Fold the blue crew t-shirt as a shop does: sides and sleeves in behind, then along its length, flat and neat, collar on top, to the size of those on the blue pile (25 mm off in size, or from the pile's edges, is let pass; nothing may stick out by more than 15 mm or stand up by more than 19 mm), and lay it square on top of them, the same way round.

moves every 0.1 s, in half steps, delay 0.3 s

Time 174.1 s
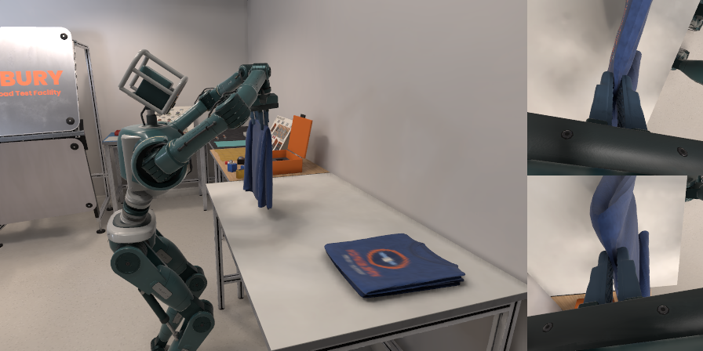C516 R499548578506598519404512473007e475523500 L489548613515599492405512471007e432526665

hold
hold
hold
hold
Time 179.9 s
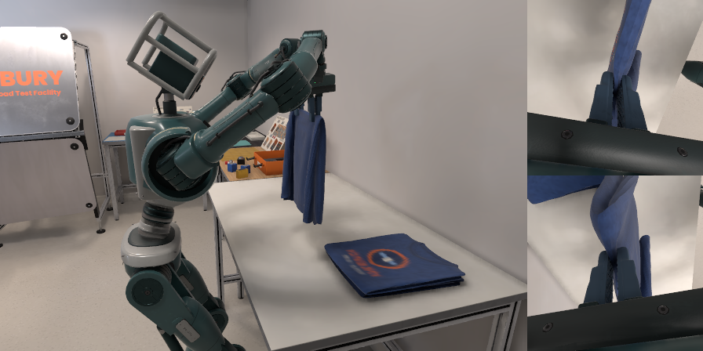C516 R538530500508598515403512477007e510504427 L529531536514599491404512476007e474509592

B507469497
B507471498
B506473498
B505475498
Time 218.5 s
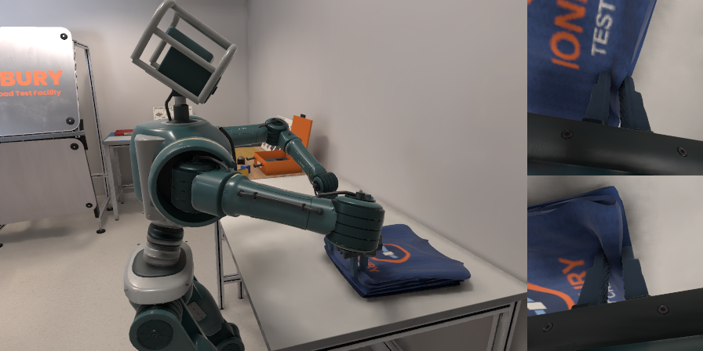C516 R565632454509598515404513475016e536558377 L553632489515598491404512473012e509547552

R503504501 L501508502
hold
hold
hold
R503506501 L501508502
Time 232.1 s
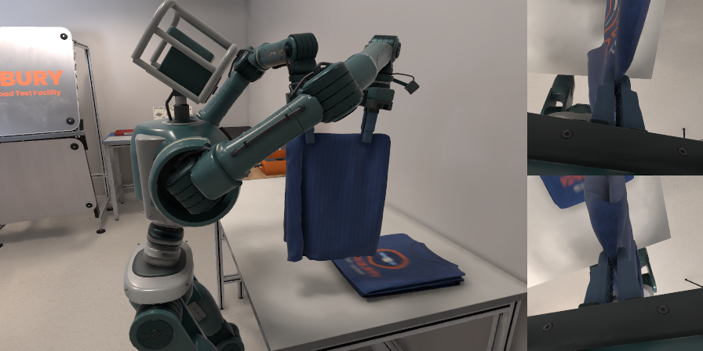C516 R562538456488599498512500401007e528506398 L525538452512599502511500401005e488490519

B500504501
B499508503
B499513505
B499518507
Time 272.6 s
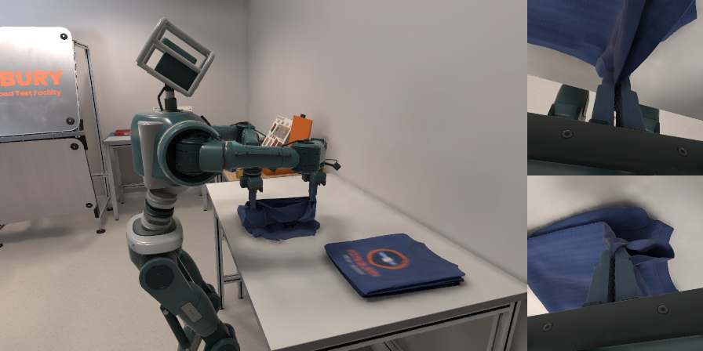C516 R545615558497599510528510405003e527554481 L486615541497599510528510405005e477557610

R488488539 L488486539495500499500
R490492538497500499500 L490492538
R493494525497500499500 L492496523
hold
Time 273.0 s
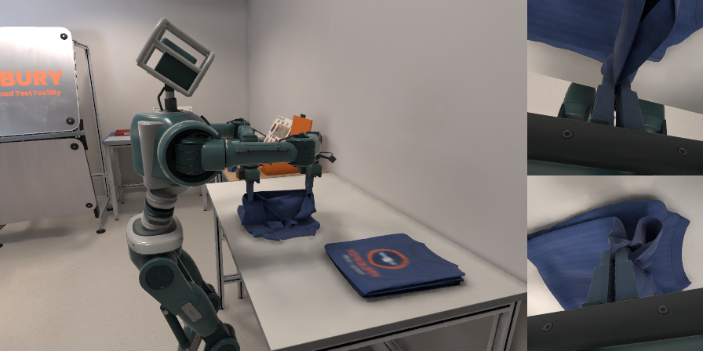C516 R543610567498600506528507404003e525551491 L484610550498600507528507404005e471555620

R502500499
L502500499
hold
hold
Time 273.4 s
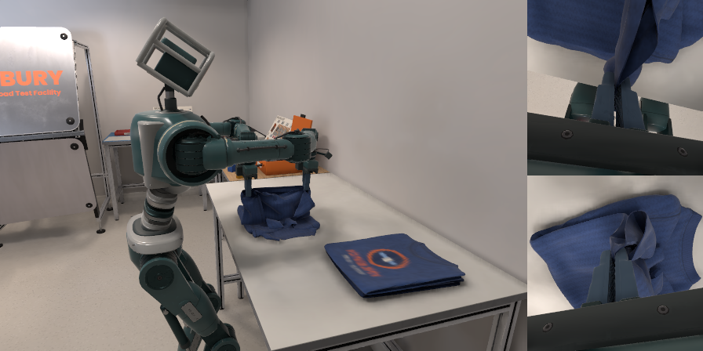C516 R541609573498600504529505404003e523551497 L482609555499600505528505404005e467555626

hold
B500502500
B500505500
B501509500
B501513500
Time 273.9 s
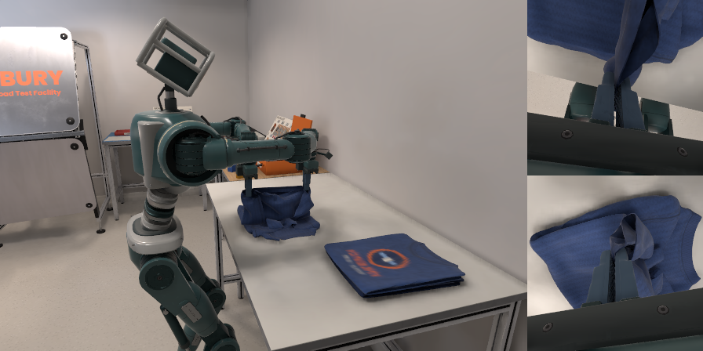C516 R541609573498600505529505404003e523551497 L482609555499600505528505404005e467555626

B502516500
B502518500
B502521500
B502524500
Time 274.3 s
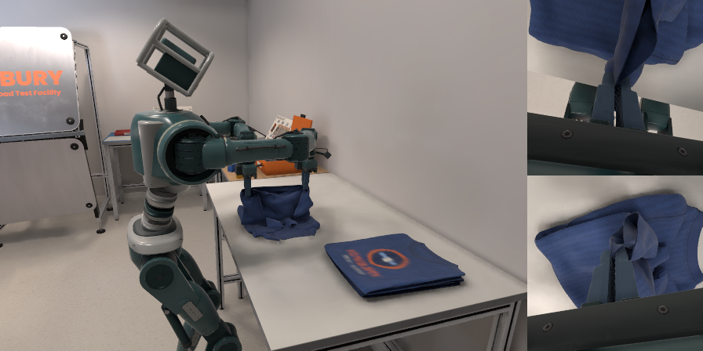C516 R540609576498600505529505404003e522551501 L481609558499600505528506404005e466555629

B502526500
B502529500
B502531500
B503533500
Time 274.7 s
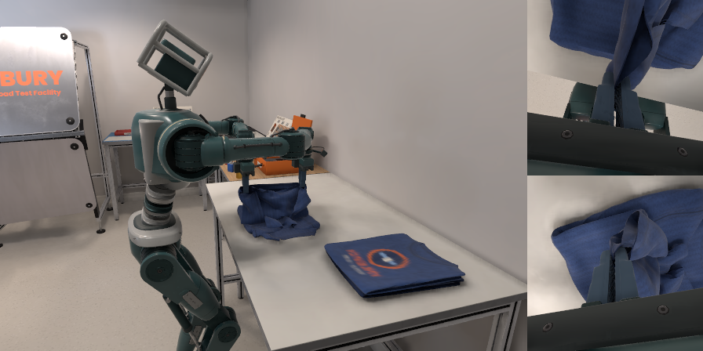C516 R538609585498600505529505404003e519551509 L478609567499600505528506404005e463555638

B503534500
B503536499
B503537499
B503538500
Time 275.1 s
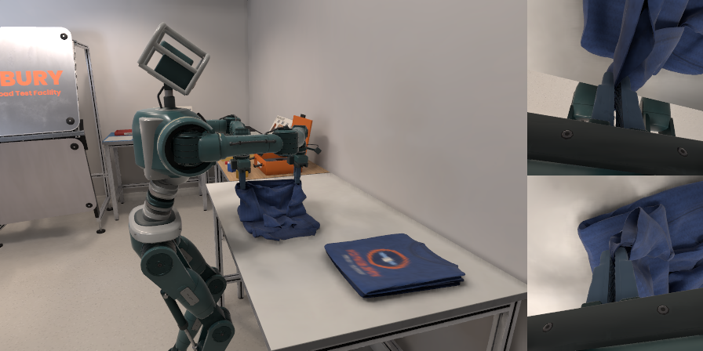C516 R533609599498600505529505404003e514551526 L474609582499600505528505404005e458555654

B503539500
B504540500
B504539500
B503539500
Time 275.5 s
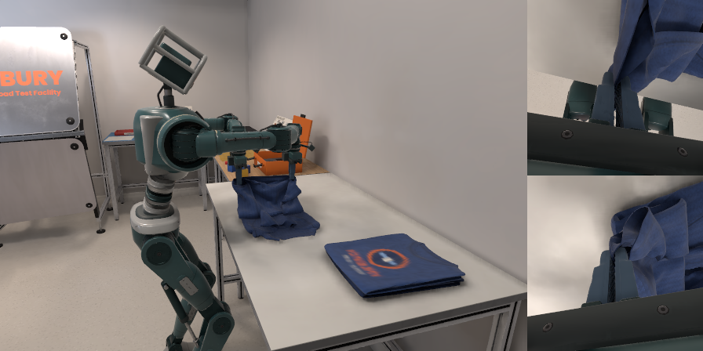C516 R528609615498600505528505404003e509551541 L469609597499600505528505404005e454555670

B503539500
B503538500
B503537500
L500500500 B503535500
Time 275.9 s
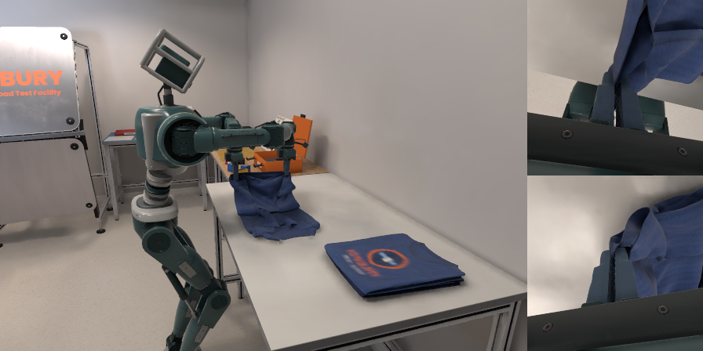C516 R524609629498600504528505404003e505551554 L465609612499600505528505404005e450555682

B503534500
B503532500
B503530500
B502528500
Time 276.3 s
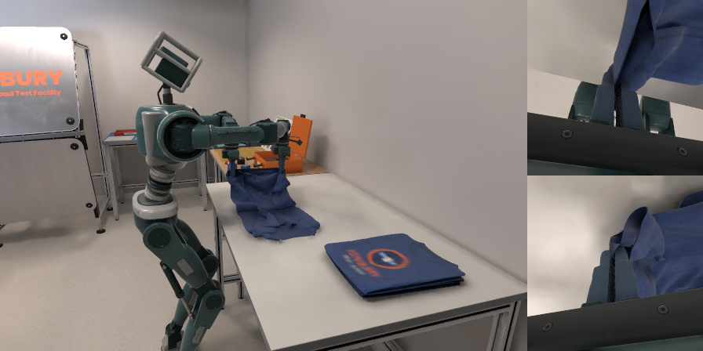C516 R519609645498600504528505404003e501551569 L460609627499600505528505404005e445555698

B502526500
B502523500
B502520500
B502517500
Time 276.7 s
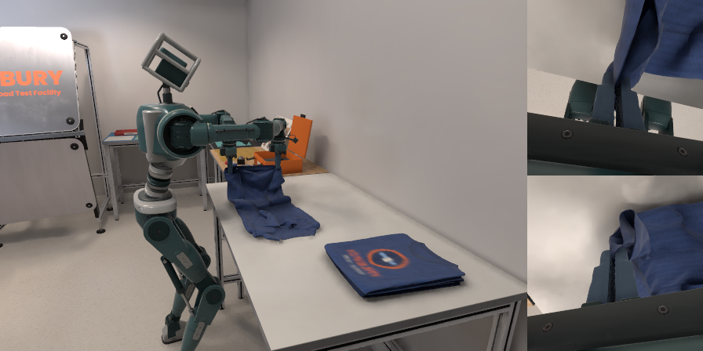C516 R515609659498600504528505404003e496551585 L456609642499600505528505404005e440555713

B501514499
B501511500
B501508500
B500505500
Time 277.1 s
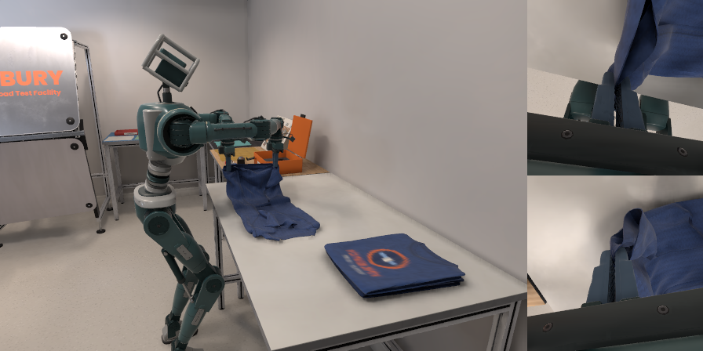C516 R512609667498600504528505404003e494551592 L453609650499600505528505404005e438555721

hold
hold
hold
hold
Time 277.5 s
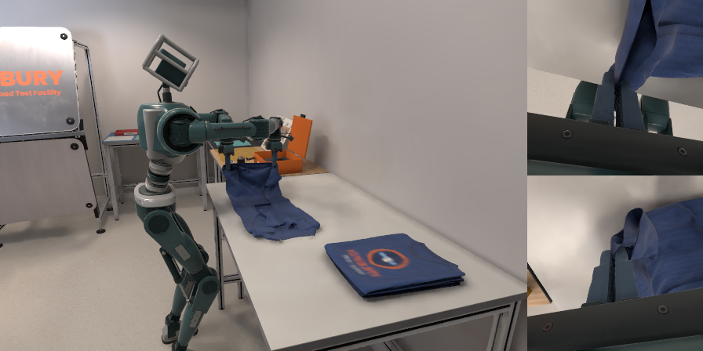C516 R512609670498600504528505404003e493551594 L452609653499600505528505404005e437555723

hold
hold
R496512516503500501500 L496512516503500501500
R491526536505500501500 L490526534505500501500
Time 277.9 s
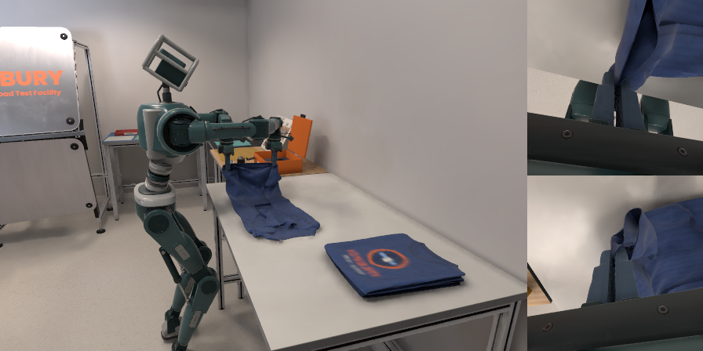C516 R511609670498600504528505404003e493551594 L452609652499600505528505404005e437555723

R487532542505500501500 L486532540505500501500
R488532539507500500500 L488532539505500501500
R489530537508500502500 L489530537506500503500
R491530536508500502500 L490528534506500503500
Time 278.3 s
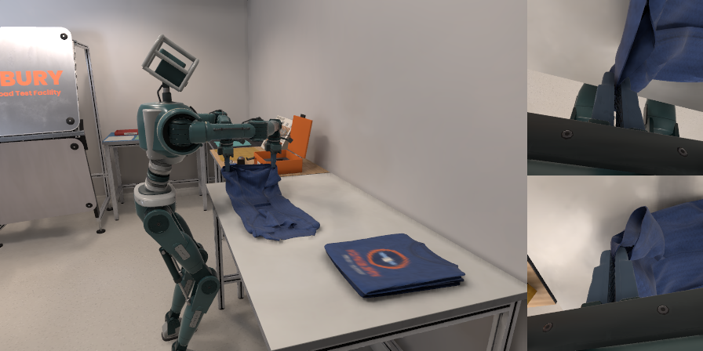C516 R510614675497600507528508404003e491554599 L450614658498600508528508404005e434556726

R491528536508500502500 L490528534507498500500
R490528534507500500500 L490530534507500500500
R491528533507500500500 L490530531506500503500
R492528530508500502500 L492528530506500503500
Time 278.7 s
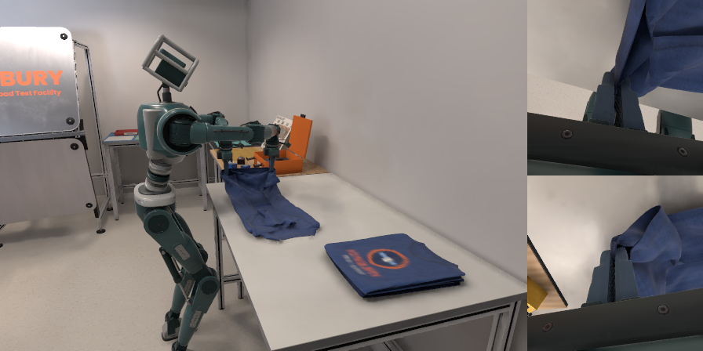C516 R508619682496599512528513405003e489557603 L449619665496599512528513405005e431558730

R493528527508500502500 L493528527508500502500
R493528527508500502500 L492528526507500500500
R492528526507500500500 L492526526507500500500
R492526526507500500500 L492526526506500503500
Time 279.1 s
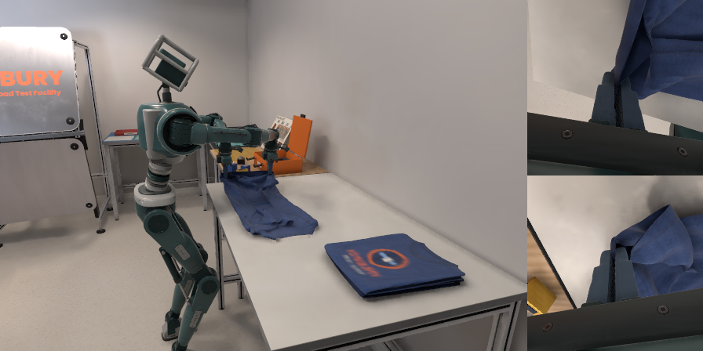C516 R506625689495598517528518406003e485561608 L447626671495598517528518406005e427561732

R493526525508500502500 L493526525506500503500
R495526524508500502500 L492526523508500502500
R494526522508500502500 L493526520508500502500
R493526520508500502500 L495526519508500502500
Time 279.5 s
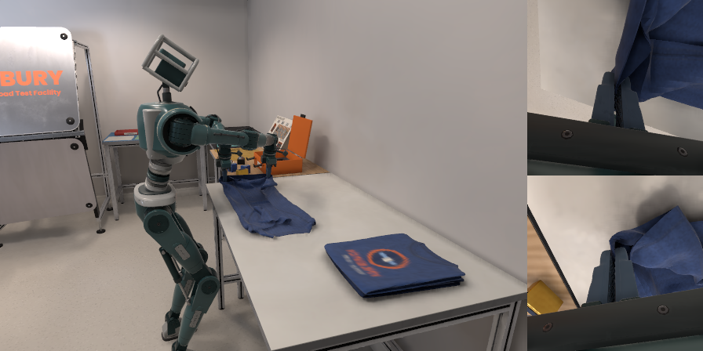C516 R504632695493597523528524407003e480566613 L445632677493597523528524407005e424563734

R495526519508500502500 L495526519508500502500
R496524516505500501500 L494524517507500500500
R497514511504500500500 L495514512
L500504504503500501500
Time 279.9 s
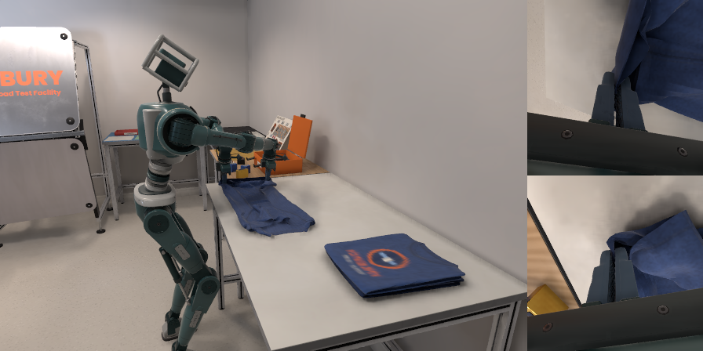C516 R503637699491596528528529408003e477569616 L444637681492596528527529408005e424565734

L500500500
hold
hold
hold
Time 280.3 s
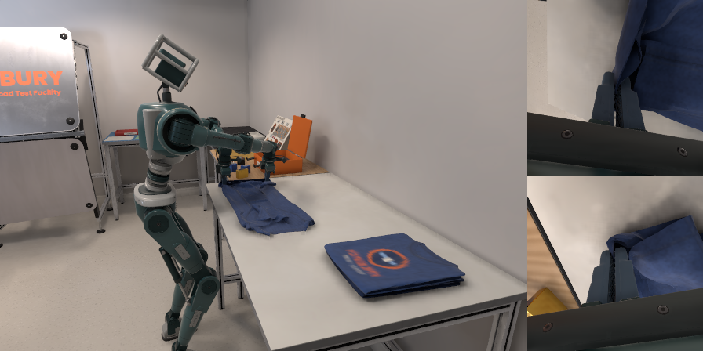C516 R502640701491595530528531409003e475571618 L443640683491595530527532409005e423566734

R501496502501500502530 L499496503500500500529
R500492504 L499492505
R497490506 L498490508
R497488506502500499500 L498488508
R499490505503500501500 L499488505
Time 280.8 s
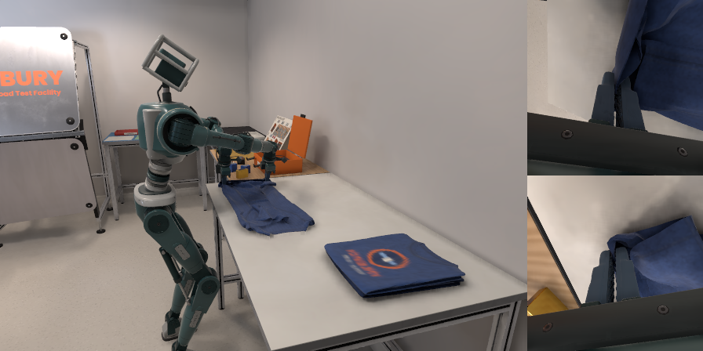C516 R502640701491595530527532409009e475571618 L443640683491595530527532409008e423566734

R500492504 L499490505
hold
hold
hold
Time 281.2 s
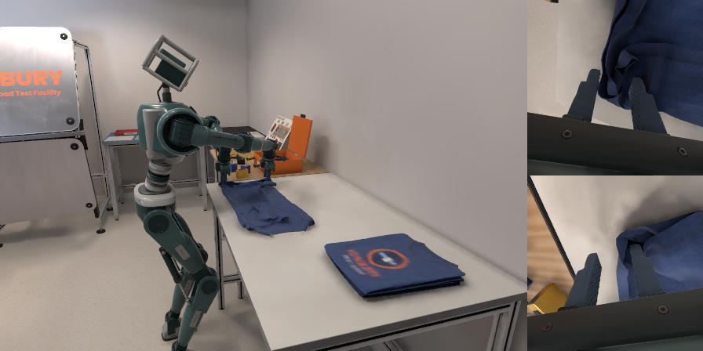C516 R502637702491594532527533410033e475570619 L443637685491595530527532409034e422565736

R500500500
hold
hold
hold
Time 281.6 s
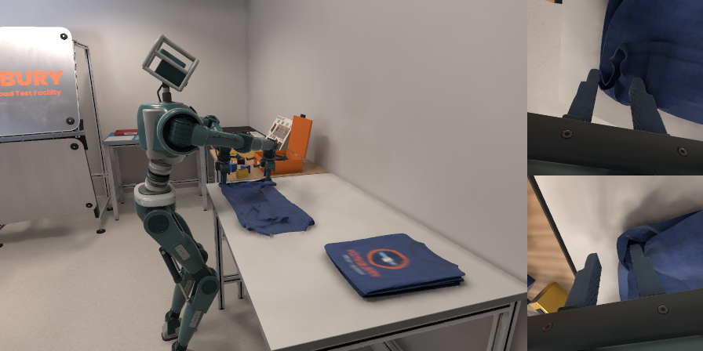C516 R502637703490594532527533410033e474570619 L442637685491595530527532409034e421564736

R500482500 L499482503497500499500e495482507
R499466498503500501500 L501462506
R501458497 L502454508495500499500
R502458496503500501500 L505458509
R501460497 L505460509496500500500
R503460494 L507462508495500499500
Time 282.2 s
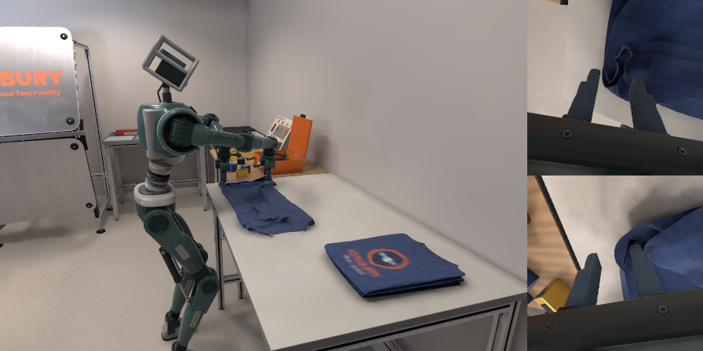C516 R502633703490594533527534410033e477568617 L442633686492595529527530409034e420561737

R500460493 L509462508
R502460492 L509464508496500500500
R504462486 L514466508495500499500
R508460477 L517468509495498499500
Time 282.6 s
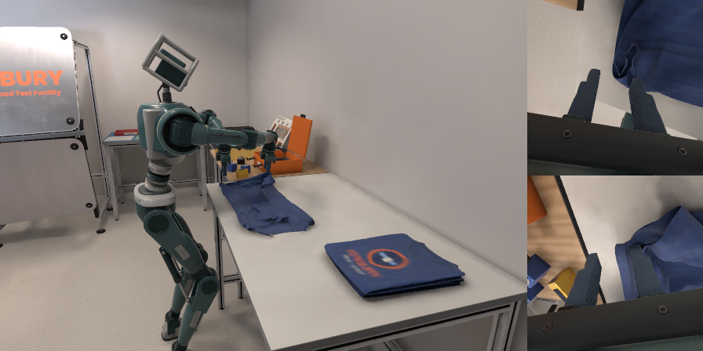C516 R502624702490594534527535410033e481564613 L444624688493596526527527408034e416556741

R510460466497500499500 L521470509495500499500
R515458454495500499500 L524470509495500499500
R517458442495500499500 L527470510495500499500
R519456433495500499500 L532470511495500499500
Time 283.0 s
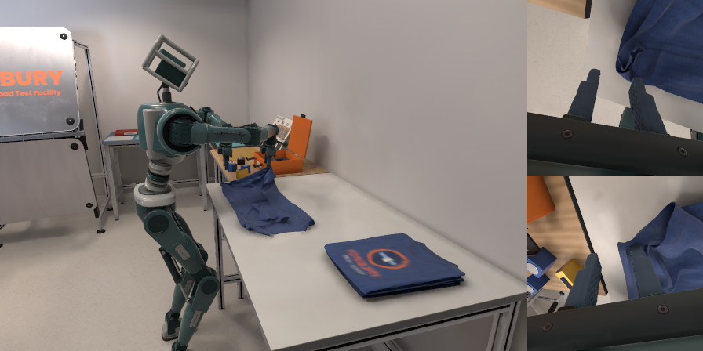C516 R503615699490594534527535410033e485560608 L446616690493597522528523407034e414552742

R523458424493500500500 L535472512495500499500
R525460420493500500500 L535474512495500499500
R525462416493500500500 L536474514495500499500
R524464414492498498500 L538474513495500499500
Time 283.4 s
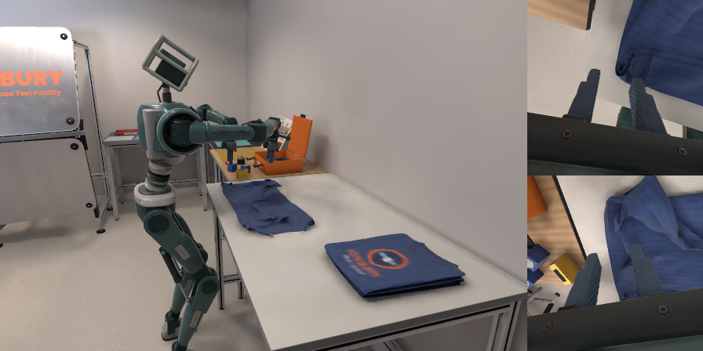C516 R507606687492595530527532409033e492554597 L452610692494598518528519406034e412549743

R524468414492498498500 L538478513496500498500e505484497
R525472416490500499500 L537480511496500498500
R524476419490500499500 L536480509496500498500
R522480422493500500500 L534482510495500499500
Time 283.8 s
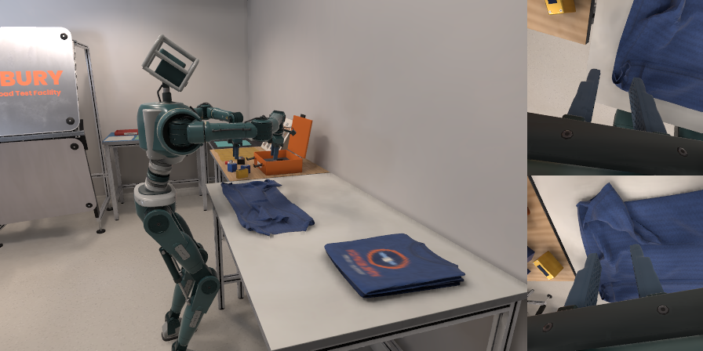C516 R512597669493596525528526408033e496549582 L460604695495599513528514405034e412547743

R522484427493500500500 L532482511495500499500
R522486430495500499500 L531484510496500498500
R520486431495500499500 L530484508496500498500
R520488431492500498500 L530484508
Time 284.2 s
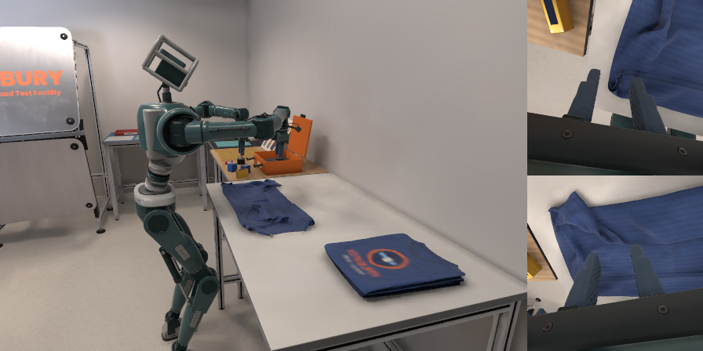C516 R517592651494598520528521406033e498546568 L468599697497599510528510405034e414545742

R520488431492500498500 L532486507497500499500
R520488431493500500500 L532488507496500498500
R521488428495500499500 L532486507496500498500
R519490429494500497500 L530486508
